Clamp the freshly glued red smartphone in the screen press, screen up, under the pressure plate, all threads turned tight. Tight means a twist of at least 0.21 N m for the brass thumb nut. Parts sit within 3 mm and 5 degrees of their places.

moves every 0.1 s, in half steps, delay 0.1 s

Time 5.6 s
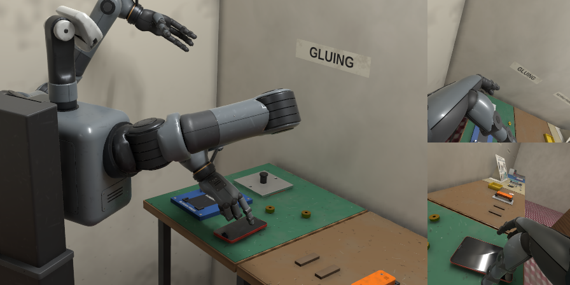C521 R517696635527593523561502421063t517492623i528598625m506544575r487540566e535606589 L474592718567539437444471422096t517513622i529394623m506393625r482393621e378641706

R500544500t500501500i500500501m500499500r500501500
R499532498t500502501i500496501m500499500r500500499
R500520500t500506501i500492500m500500497r500500498
R500510500t500516502i498481500m500500497r500500497
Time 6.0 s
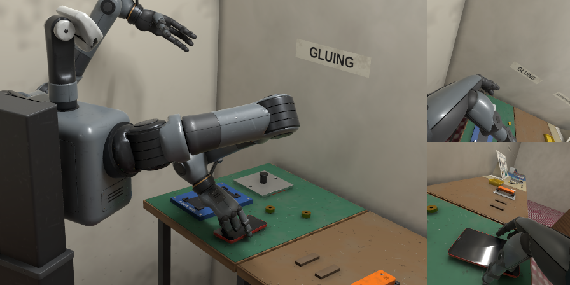C521 R517705635527593523561502421054t517498625i528592626m506543574r487540565e535611594 L474592718567539437444471422096t517513622i529394623m506393625r482393621e378641706

Rt500519502i498479499m500500497r500500497
Rt500490497i501512498m500500503r500500503
Rt501488497i502516498
Rt501488496i502517497
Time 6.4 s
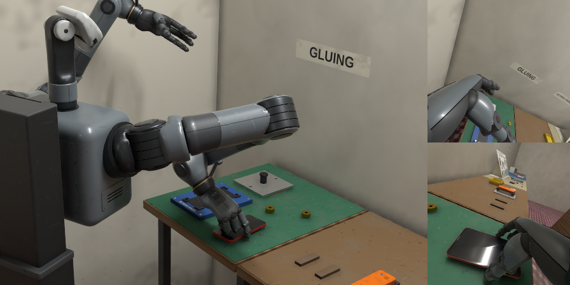C521 R517705635527593524561502421050t516500625i528591626m506543573r487540564e536611595 L474592718567539437444471422096t517513622i529394623m506393625r482393621e378641706

R500500500t500495499i500504499
R497500503500498500500t500501500i500497500
R495500504
Ri500498501
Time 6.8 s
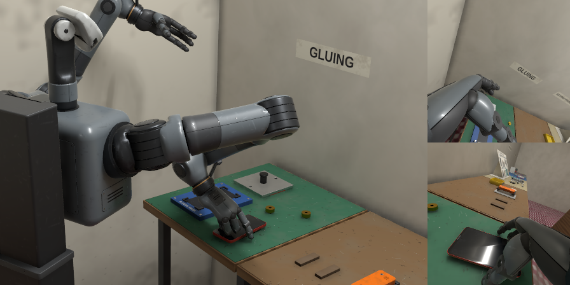C521 R516706635527593524562502421062t517493623i528599624m506544574r487541566e535611595 L474592718567539437444471422096t517513622i529394623m506393625r482393621e378641706

hold
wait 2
Rt500504500i500498500
Rt500507501i500496500
Rt500506500i500496500
